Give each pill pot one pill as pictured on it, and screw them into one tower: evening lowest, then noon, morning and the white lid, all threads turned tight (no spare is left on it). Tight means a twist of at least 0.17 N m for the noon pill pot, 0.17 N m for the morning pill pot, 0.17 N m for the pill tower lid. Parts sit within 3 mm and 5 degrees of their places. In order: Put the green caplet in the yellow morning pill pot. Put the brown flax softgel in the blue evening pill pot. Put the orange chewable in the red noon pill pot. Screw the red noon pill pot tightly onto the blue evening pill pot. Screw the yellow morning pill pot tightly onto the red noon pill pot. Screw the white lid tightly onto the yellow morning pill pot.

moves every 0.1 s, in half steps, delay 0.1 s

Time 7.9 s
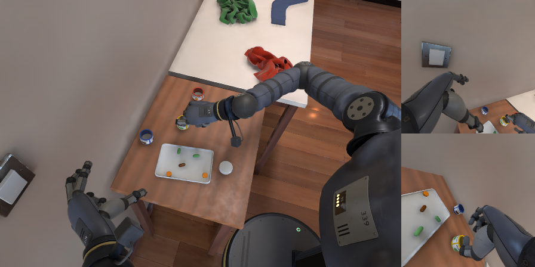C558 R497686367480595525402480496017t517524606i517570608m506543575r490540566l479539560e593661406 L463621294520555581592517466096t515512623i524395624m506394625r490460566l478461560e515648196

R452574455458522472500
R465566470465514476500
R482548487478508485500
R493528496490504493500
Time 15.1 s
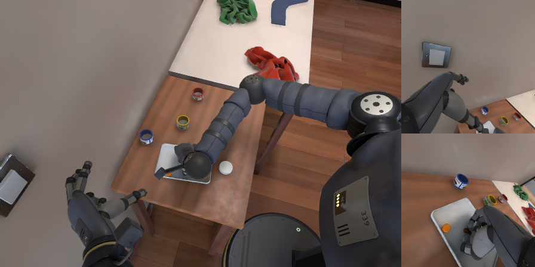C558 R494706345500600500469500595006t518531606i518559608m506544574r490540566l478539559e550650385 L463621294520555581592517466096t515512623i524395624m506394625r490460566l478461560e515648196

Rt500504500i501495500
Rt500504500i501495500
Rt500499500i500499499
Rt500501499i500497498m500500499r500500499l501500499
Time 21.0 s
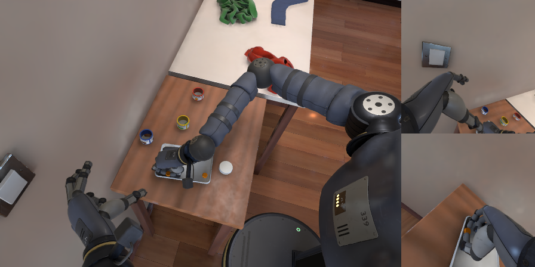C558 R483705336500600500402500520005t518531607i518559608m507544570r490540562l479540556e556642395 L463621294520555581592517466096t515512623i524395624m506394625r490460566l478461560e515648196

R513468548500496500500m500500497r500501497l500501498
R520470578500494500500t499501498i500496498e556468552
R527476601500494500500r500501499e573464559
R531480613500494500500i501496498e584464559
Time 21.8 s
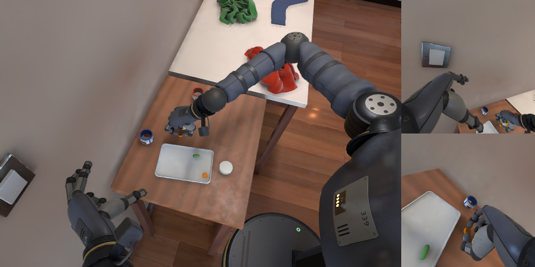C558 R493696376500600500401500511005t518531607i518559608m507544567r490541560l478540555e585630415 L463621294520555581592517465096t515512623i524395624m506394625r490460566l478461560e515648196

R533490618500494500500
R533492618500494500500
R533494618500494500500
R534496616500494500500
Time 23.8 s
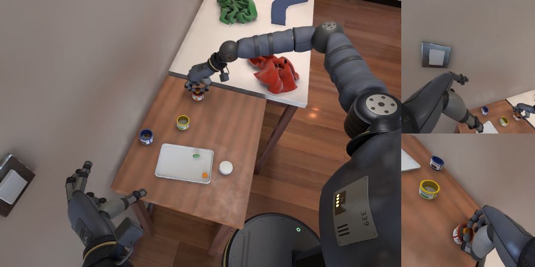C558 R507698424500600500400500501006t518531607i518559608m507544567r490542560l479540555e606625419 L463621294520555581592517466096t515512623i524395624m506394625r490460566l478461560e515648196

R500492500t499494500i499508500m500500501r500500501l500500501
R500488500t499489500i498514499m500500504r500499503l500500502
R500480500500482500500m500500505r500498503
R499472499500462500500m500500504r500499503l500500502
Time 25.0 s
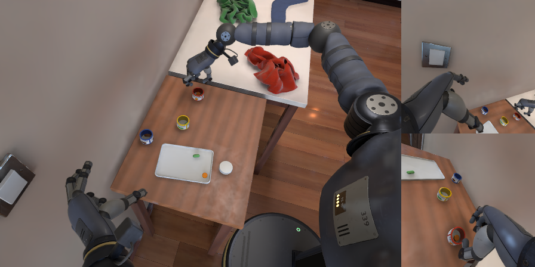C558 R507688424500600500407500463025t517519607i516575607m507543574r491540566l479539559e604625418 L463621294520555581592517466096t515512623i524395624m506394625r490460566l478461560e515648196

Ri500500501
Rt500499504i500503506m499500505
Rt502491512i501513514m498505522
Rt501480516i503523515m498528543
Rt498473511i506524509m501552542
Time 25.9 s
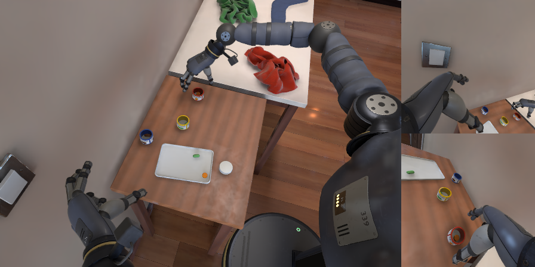C558 R507688423500600500407500463096t516489623i523605625m506603626r491540566l479539559e604625418 L463621294520555581592517466096t515512623i524395624m506394625r490460566l478461560e515648196

hold
R500500500500498500500t499504501i500497500m500495500 L499508504508502486500t500496501i500507501m500504500
R500498500500496500500t500512501i501490500m500487500 L498518511517502470500t500488501i500515501m500512500
R500498500500496500500t500513501m500487500 L495528517525504455500i500514500m500512500
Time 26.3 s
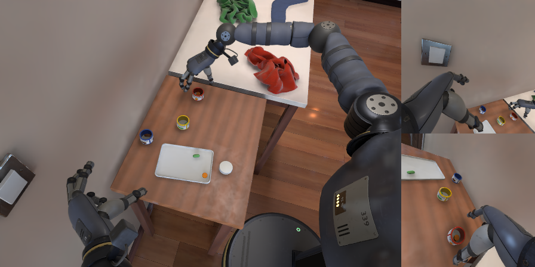C558 R507688423500600500407500462090t515493624i523597627m506599625r491540566l479539559e604625418 L463622295527548584593509465091t515507624i524403626m506399625r490460566l478461560e515650197

R500500500500496500500t500512500i500495498m500488500 L494534519526504445500t500488500i500504500m500512500
R500500500500494500500t500505500i500494499m500495500 L495536520526504440500t500495500i500503500m500505500
R500498500500494500500t500505500i500496500m500495500 L497536521524504435500t500498500i500501500m501500500
R500498500500496500500i500499500m500499500 L497536521521502433500t500492501i499506500m500503500r500500499l501500499
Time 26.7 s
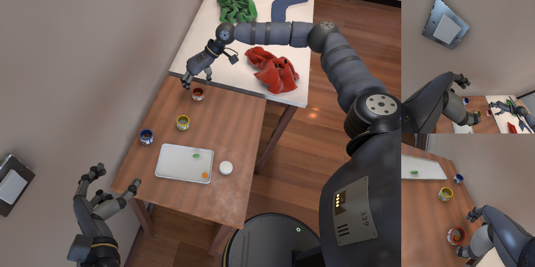C558 R507687424500600500409500459069t515504624i524588625m506588625r491540566l479539559e603625418 L463628300543515589589475461072t515497624i524411625m506409625r490460566l478461560e517657202

R500498500500496500500t500508500i500499500m500497500r499500498l500501499 L498536520519502433500t500498500i500501500m500503500l501500500
R501498499500494500500t500501500m500499500r499500500l500500501 L499536521514500434500t500492500i500503500m500504500l500500499
R501500499500492500500t500505500i500496500m500496500r500500499l500500499 L499534521514498434500t500502500i500499500m500501500l500500501
R500500500500488500500t500498500i500499500m501500500r500500501l500500501 L502534521513498433500
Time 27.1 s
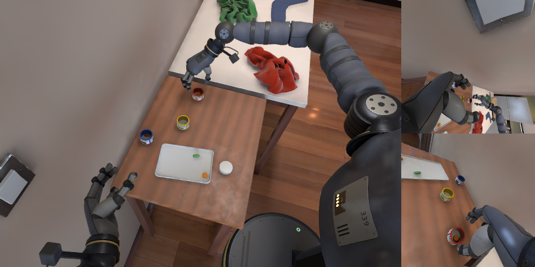C558 R507687423500600500411500455062t515509624i524586625m506585625r490540565l479539559e602625418 L462634304542482589567441456063t515491625i524413625m506412625r490460566l479461559e518663207

R500500500500488500500m500501500 L502534521510496433500m500499500
R500500500500488500500 L502534521510496433500i500499500
R500500500500486500500m500501500 L505534521510496433500
R500500500500486500500 L508532521509494432500
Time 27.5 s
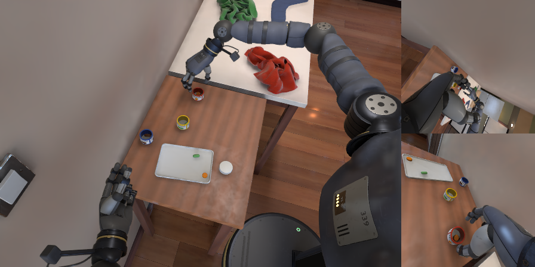C558 R507687423500600500416500446063t515508624i524586625m506586625r490540566l479539560e600626418 L462641309525457587532419451068t515494625i524412625m506412625r490460566l479461560e521668210

R501502499500488500500 L505530521509492432500
R501500499500488500500 L505528521510492433500
R501500499500486500500 L508530521510494433500e519526512
R500500500500486500500 L508528521513494433500
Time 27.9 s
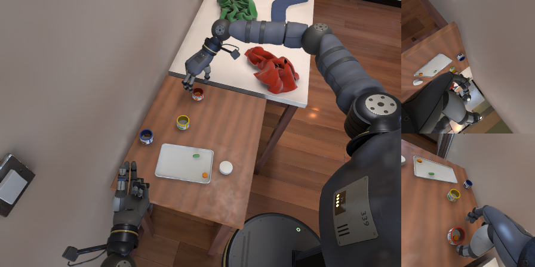C558 R507687423500600500421500438064t515508624i524586625m506586625r490540566l479539560e598626418 L462647313495446584493416446068t515494625i524412625m506412625r490460566l479461560e524672211

R500502500500488500500 L505526521513492433500
R500500500500488500500 L508524521513492433500
R501500499500486500500 L508524521513492433500
R501500499500486500500 L506524520513494433500
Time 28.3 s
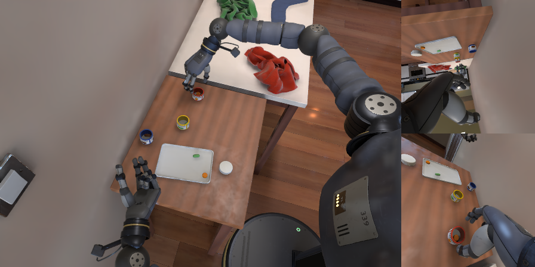C558 R507688423500600500427500432064t515508624i524586625m506586625r490540566l479539560e596627417 L463652317467448579462431438068t515494625i524412625m506412625r490460566l479461560e527676213

R500502500500488500500 L505522521514494434500
R500502500500488500500 L505522521516492433500
R501500499500486500500 L508522521517492434500
R501500499500486500500 L506518520517492434500
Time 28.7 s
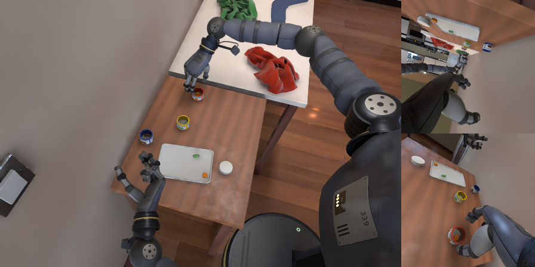C558 R507688423500600500435500424064t515508624i524586625m506586625r490540566l479539560e593628417 L463658322438465570437469429068t515494625i524412625m506412625r490460566l479461560e531680214

R500500500500486500500 L505518521519494433500
R500500500500488500500 L502518521520492434500
R499500499500488500500 L502520521520492434500
R501500499500486500500 L504518520522492435500
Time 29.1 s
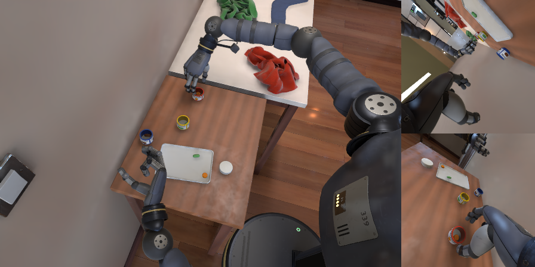C558 R507688423500600500442500418064t515508624i524586625m506586625r490540566l479539560e590629416 L463663326423491563437512424068t515494625i524412625m506412625r490460566l479461560e532681216

R501500499500486500500 L502516518522492435500
R501502499500486500500 L501518520522492435500
R500502500500486500500 L501518520523492437500
R500502500500488500500 L501518520523490437500
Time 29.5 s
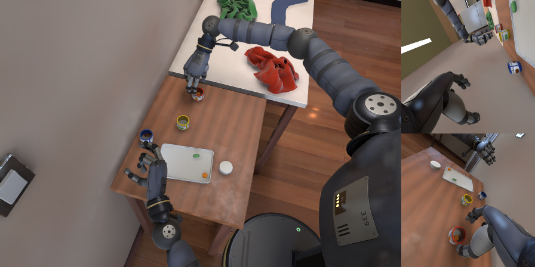C558 R507689423500600500451500413064t515508624i524586625m506586625r490540566l479539560e587629415 L463668331421518559456551426068t515494625i524412625m506412625r490460566l479461560e529679216

R501500499501488499500 L499518521523490437500
R501500499501486499500 L498518520524490438500
R500502500500486500500 L499520521526490437500
R500502500500488500500 L498520520526488437500
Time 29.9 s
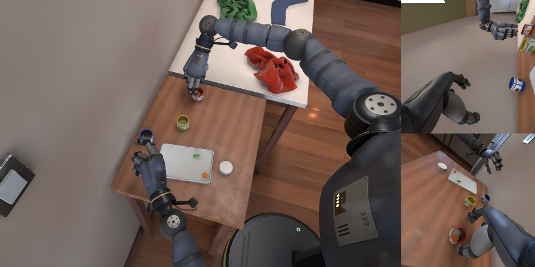C558 R508689423500600500460500408064t515508624i524586625m506586625r490540566l479539560e583630414 L463673335432543559492576436068t515494625i524412625m506412625r490460566l479461560e526676218

R501502499500488500500e484496496 L497520521527486438500
R501500499500488500500 L497520521526486440500
R501500499500488500500 L499522521526486440500e501502528
R501502499500486500500 L497522521526484440500
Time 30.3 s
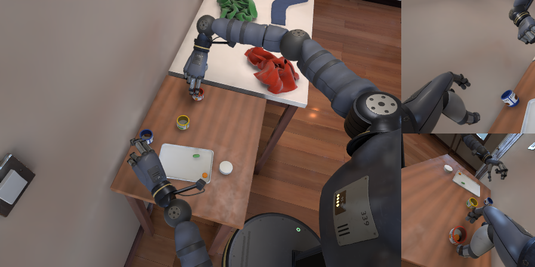C558 R508689423500600500468500405064t515508624i524586625m506586625r490540566l479539560e580629413 L463678340450559563535581453068t515494625i524412625m506412625r490460566l479461560e527677224

R500502500500486500500 L497524524527482441500
R501502501500490500500 L497526524527482441500
R500502500500492500500 L498526526527480441500
R500502500 L495524526527478441500
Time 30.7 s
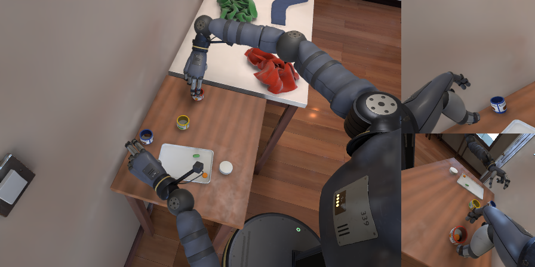C558 R508690423500600500476500403064t515508624i524586625m506586625r490540566l479539560e578630412 L463684345468563570573564476068t515494625i524412625m506412625r490460566l479461560e530680233

R500504500500498500500 L497528527527478441500e523512551
R501504499500498500500 L497530530529478442500e515502549
R501504499 L497532533528476444500e502490545
R500502500500498500500 L496532537528476444500e492478544
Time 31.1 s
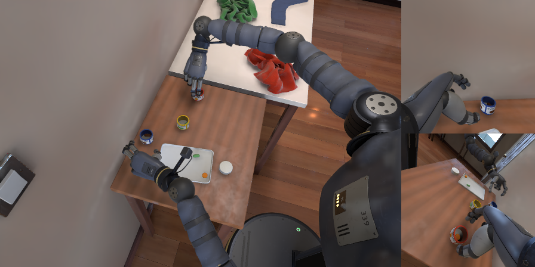C558 R508691423500600500478500402064t515508624i524586625m506586625r490540566l479539560e577630411 L463690352483558580596528500068t515494625i524412625m506412625r490460566l479461560e533680244

R500502500500498500500 L494530538525476447500e486472544
R500502500 L496522531517482464500e489476536
R501504499500498500500 L497514521506492484500e494484524
L499506510501498496500e496492513
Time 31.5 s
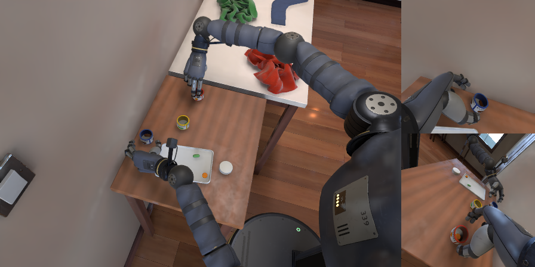C558 R508691423500600500479500402064t515508624i524586625m506586625r490540566l479539560e577631411 L462695359488551585599500514068t515494625i524412625m506412625r490460566l479461560e531676252

hold
hold
L500500500500500500500
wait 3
R500506500t500504500i500496500m500496500 L500504508t500498500i500504500m500504500
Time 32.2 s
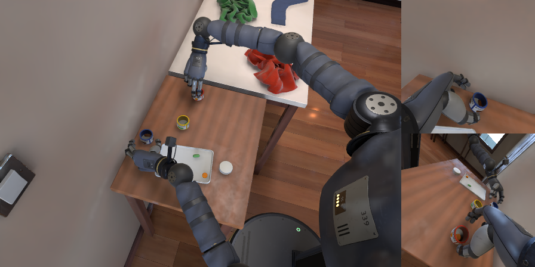C558 R508691423500600500480500402064t515508624i524586625m506586625r490540566l479539560e576631411 L462695360488551585599500514068t515494625i524412625m506412625r490460566l479461560e531675252

R500512500t500505500i500495500m500495500 L499510518t500497500i500505500m500505500e495486517
R499520499i500495500m500495500 L498516528i500505500m500505500e491476527
R500526500t500504500i500495500m500495500 L494520533t500497500i500505500m500505500e493472534
R500524500t500504500i500495500m500495500 L496516531t500497500i500505500m500505500e497476535
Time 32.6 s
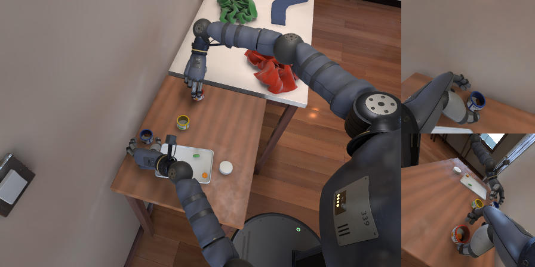C558 R508694423500600500480500402054t515512624i524581625m506581625r490540566l479539560e575632410 L462698365488551585599500514060t515492625i524417625m506417625r490460566l479461560e530671258

R500516500t500504500i500495500m500495500 L497512521i500505500m500505500e498482528
R501508499t500504500i500495500m500495500 L499508510t500497500i500505500m500505500e499488516
Rt499504500i500495500m500495500 L500502503t500497500i500505500m500505500e499494507
Rt500499500i500495500m500495500 Lt500496500i500505500m500505500e499500501
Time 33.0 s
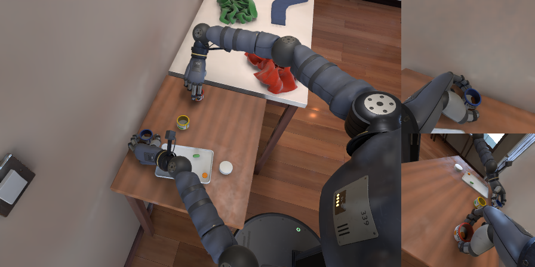C558 R508698423500600500480500402044t515516625i524575625m506575625r490540566l479539560e575633410 L461700369488551585599500514050t515489625i524424626m506423625r490460566l479461560e530668261

Rt500507499i500497499m500497499l500500499 Lt500496500i500505500m500505500
Rt502523495i499492498m500492497r500500497l500500498 Lt500495500i500505500m500505500
Rt503536489i498486496m499487495l501500497 Lt500499500i500501500m500501500
Rt504537488i498483495m499484494r500500497 Lt501485498i499506499m500506498r500500499l500500498
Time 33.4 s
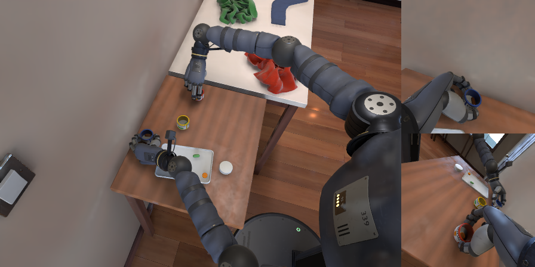C558 R508698423500600500480500402041t515517624i524573625m506573625r490540565l478539559e575633410 L461700369488551585599500514043t515486625i524428626m506428626r490460566l479461560e530668261

Rt504537488i498480495m500482494r500500497l501501497 Lt502470493i499513496m500512495r500500497
Rr500500497 Lt503461488i498518494m499517493l501500497
Rm500482494r500500497l500500498 Lt503463489i498518495r500500497
Ri497481495r500501497l500500498 L500498500t503462488i498520495m499519493r500500497l501499497
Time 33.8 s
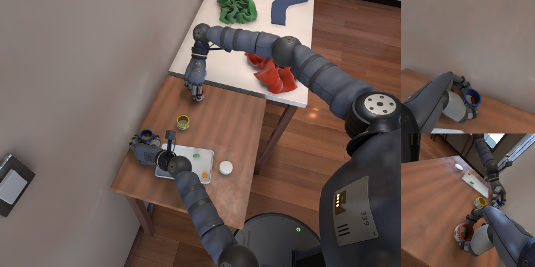C558 R508698423500600500480500402039t515519624i525572625m507573625r490540561l479540555e575633410 L461700369488551585599500514040t516483624i524429625m506429625r490460563l479461557e530668261

R500498500 L500492500499500499500r500500497
R500496500r500501498l500501498 L501482501496502496500r500500497l500500498e481484494
L510468504484508488500t502462488r500499497l500500498e459454489
R500496500 L521460506471514481500e446424494
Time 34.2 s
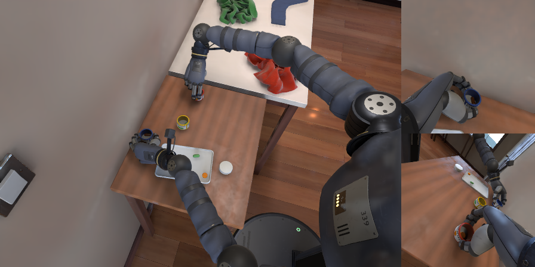C558 R508697423500600500480500402039t515519624i524572625m506573625r490541558l478541552e575633410 L462698369490554583599498513039t516483625i524429626m505429625r490460559l479460554e526664260

R499496499r500501499l500501499 L543458510462522473500r500499498l500499498e446404505
R500496500 L563460512460528466500e457396517
R500496500 L584458515469534466500e468408514
Rr499501499 L598460515482540470500m500519493r499499499l500499499e478434504
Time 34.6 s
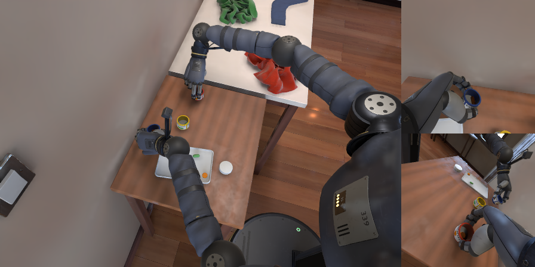C558 R508697423500600500480500402039t515519624i524572625m506573625r490542557l478542551e575633410 L473690370515573567598480500039t515483625i524429626m505429625r491459557l479459552e517644262

R501496499 L605470513499542477500e481468482
R501494499 L607476511518544489500e483504462
L605490510533546500500i497520494r500498499l500500499e491538451
R500494497500498500500 L598502509541544508500e499556450
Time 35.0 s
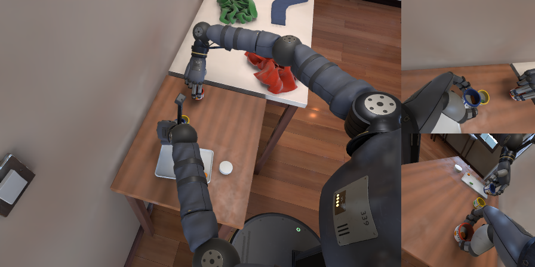C558 R508696423500600500480500402039t515519624i524572625m506573625r490542556l478542551e576633410 L496685373543568560590469469039t515483625i524429626m506429625r490458556l478458551e513644256

R502484486500488500500 L585524508544540514500
R507468469500472500500 L571550506543538515500
R515460440500456500500 L548562504533530514500
R521462413500446500500e513478509 L523562502522516512500
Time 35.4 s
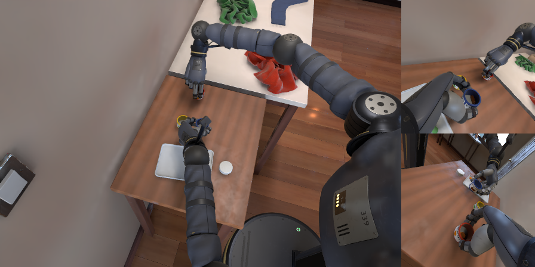C558 R509692420500600500489500401039t515519624i524572625m506573625r490542556l478542551e576631411 L512690375554555563580489441039t515483625i523429626m506429625r490457555l478458551e515654250

R521466394500442500500 L508550500512508505500e524540503
R522470387500442500500 L504534498504504501500
R520476385499442499500 L501516499501502501500
R518480386499442499500
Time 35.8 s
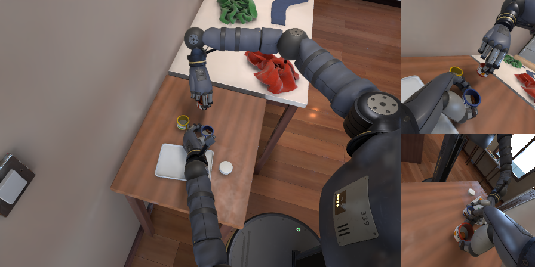C558 R514685396499600501535501406039t515519624i524572625m506573625r490542556l478542551e578628412 L515700375557551564575500434039t515483625i523429626m506429625r490457555l478458551e520663250

R515492402499448499500
R510508425499458499500e470498486
R505518453499472499500e474504487
R501518479500484500500e486504492
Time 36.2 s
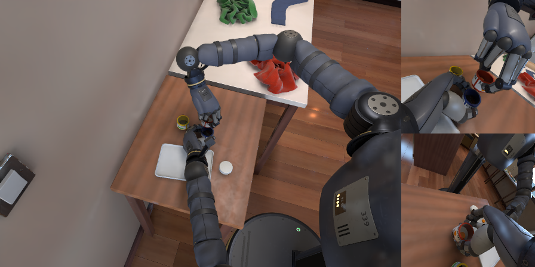C558 R516684377500600500566500424039t515519624i524572625m506573625r490542556l478542551e572628409 L515700375557551564575500433039t515483625i523429626m506429625r490457555l478458551e521663250

R501514496e493508496
Re500500500
R500500500
hold
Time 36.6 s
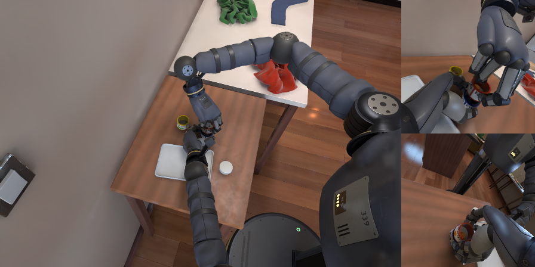C558 R516687376500600500569500427039t515519624i524572625m506573625r490542556l478542551e571628409 L515700375557552564575500434039t515483625i523429626m506429625r490457555l478458551e520663250

hold
R500504497
R498508496t505532491i497483496m500485496
R498510496t504528492i498485496m500487496
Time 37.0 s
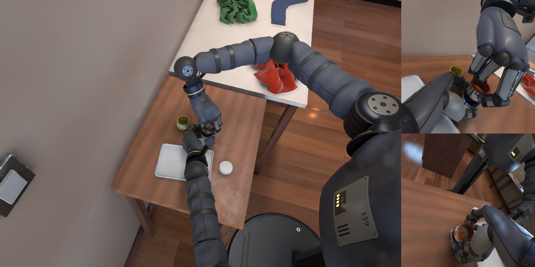C558 R516687375500600500569500427039t516519624i524572625m506573625r490542556l478542551e571629409 L515700375557552564575500434039t515483625i523429626m506429625r490457555l478458551e520663250

R500510497t503525494i498487497m500488497
R500508500t502524495m500489497
R500506500t502522495i498488498m500490497
R500504500500508500500t501521495i498489498m500491497
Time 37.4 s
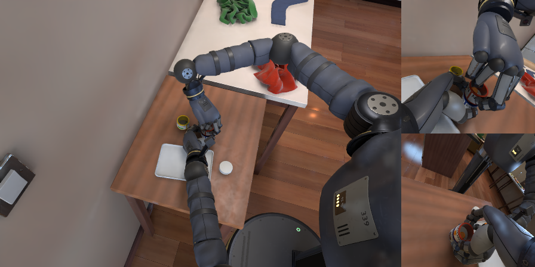C558 R516689375500600500569500427040t517518624i524573625m506573625r490542556l478542551e571630409 L515700375557552564575500434039t515483625i523429626m506429625r490457555l478458551e520663250

R500502500500520500500t501520496
R501502501500540500500
R500502500500562500500t501519496i499489498
R499502501500584500500i499490498m500492498
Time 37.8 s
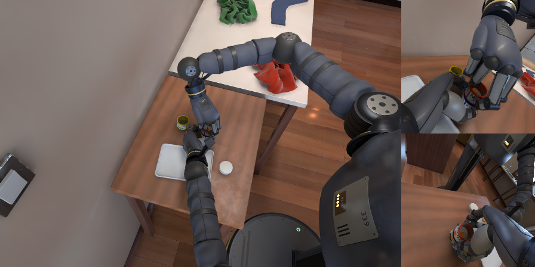C558 R516689375500600500546500411040t516518624i523573625m506573625r490542556l478542551e576630411 L515700375557552564575500433039t515483625i523429626m506429625r490457555l478458551e520663250

R499502501500600500500
R501502501499608501500e590484529 Lt504462488
R501502501499608501500
R501502501500604500500
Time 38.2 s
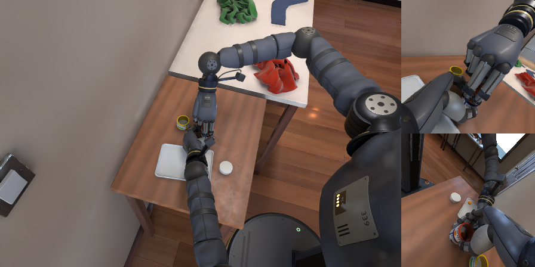C558 R516689375500600500473500404040t516518624i524573625m506573625r490542556l478542551e594627417 L515700375557552564575500433039t515483625i523429626m506429625r490457555l478458551e520663250

R500502500500598500500t501518497
R500502500501590501500
R501502501501580501500
R501502501500574500500
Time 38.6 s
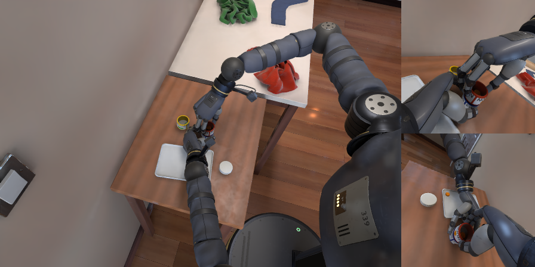C558 R516689375500600501419501441040t515518624i524573625m506573625r490542556l478542551e607625419 L515700375557552564575500433039t515483625i523429626m506429625r490457555l478458551e521663250

R500502500500572500500
R500502500500572500500
R500502500500572500500
R500502500500580500500
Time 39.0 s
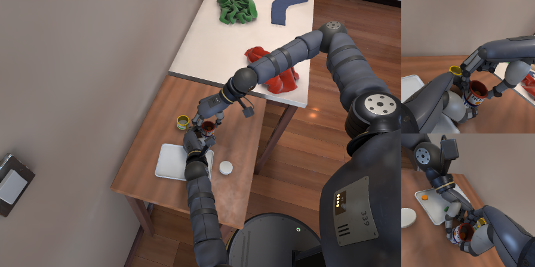C558 R516689375500600500401500489040t515518624i524573625m506573625r490542556l478542551e608625419 L516700375557552564575500433039t515483625i523429626m506429625r490457555l478458551e521663250

R499502501500588500500
R499502501500596500500
R499502499501604499500e407526485
R499502499501598499500t503519496
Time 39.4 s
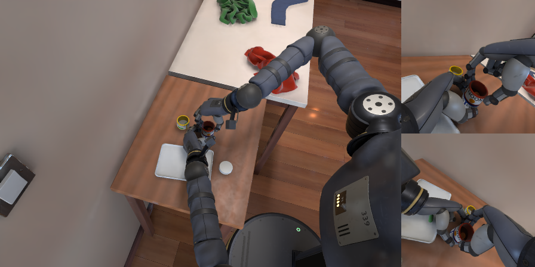C558 R516689375500600499417500555040t515518624i524573625m506573625r490542556l478542551e596630417 L516700375557552564575500433039t515483625i523429626m506429625r490457555l478458551e520663250

R499502499501574499500
R500502500501546499500
R501502501501522499500
hold
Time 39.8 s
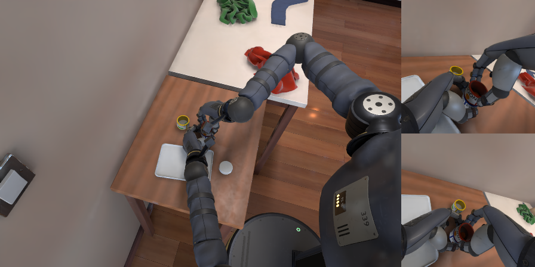C558 R516689375499600500443500582040t515518624i524573625m506573625r490542556l478542551e585633414 L515700375557552564575500433039t515483625i523429626m506429625r490457555l478458551e520663250

hold
R500500500500496500500t502515497i499492498m500493498
R499500501500494500500t501506499i500497499m500497499
R499500501500490500500t500499500i500501500m500501500
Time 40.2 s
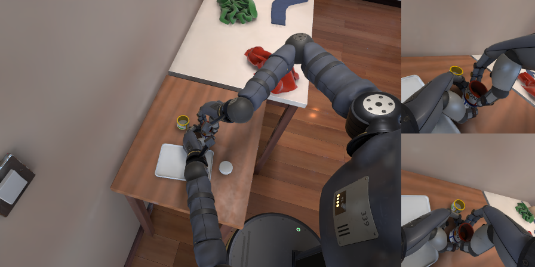C558 R516689375500600500442500581041t516517624i524573625m506573625r490542556l478542551e586633414 L515700375557552564575500434039t516483625i523429626m506429625r490457555l478458551e520663250

R500500500500480500500t499498500i500502500m500502500
R500500500500458500500t499498500i500503500m500504500
R500500500499436499500t499497500i500504500m500504500
R500500500500416500500t500496500i500506500m500505500r500498503l500500502
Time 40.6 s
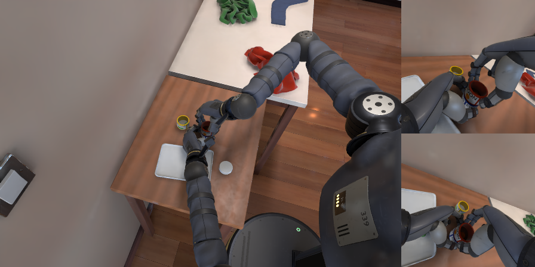C558 R516690375501600500421501561048t515514624i524577625m506577625r490542556l478542551e594631417 L515700375557552564575500434039t516483625i523429626m506429625r490457555l478458551e520663250

R500500500500402500500t500498500m500504500r500498506l501498505
R501500499500404500500r500498506l500499503
R500498500499414501500r500500502l501498504
R499498499499420501500r500500502
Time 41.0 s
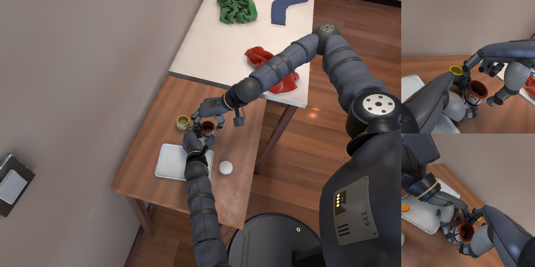C558 R516690375501600501400501498054t515512624i524581625m506581625r490540562l478540556e607626418 L515700375557552564575500434039t516483625i523429626m506429625r490457555l478458551e520663250

R497498500499426501500r500500502l501499503
R499498501499428501500
R500500500499428501500r500500502l500500502e486494501
R499500499500426500500r500500502
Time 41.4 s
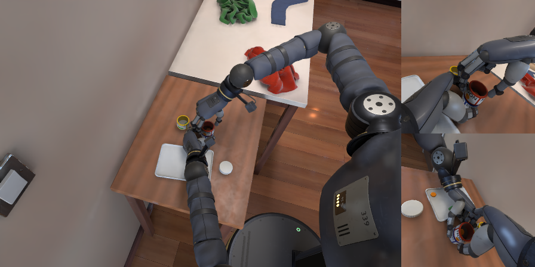C558 R516690375500600500415500447054t515512624i524581625m506581625r490540564l479539559e608625419 L515700375557552564575500434039t516483625i523429626m506429625r490457555l478458551e520663250

R499498499500424500500 Lt502462488m500518494
R501500499499416499500
R501500499499404499500
R500500497500394500500
